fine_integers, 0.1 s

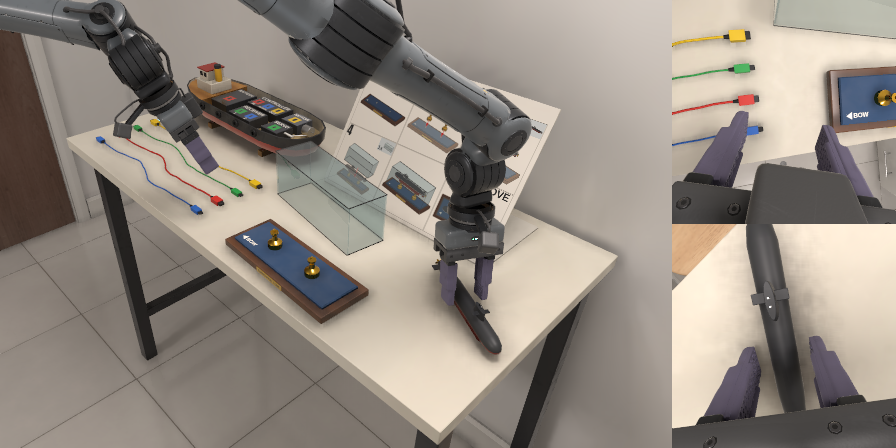R 346 -640 35, -15 -12 -98, -64 77 0, 47. L 378 -117 135, 29 -31 -91, -60 -79 8, 66. Base. Camera -362 -735 636, 75 34 -57, 43 -90 2
34587,-63970,3538,10137,-27818,926,4736,37789,-11742,13478,27375,-8997,5579,6622,0,0,0

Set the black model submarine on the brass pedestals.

34447,-64062,2500,10132,-27816,974,4736,37784,-11764,13478,27369,-8996,5577,6622,-6,-12,-1
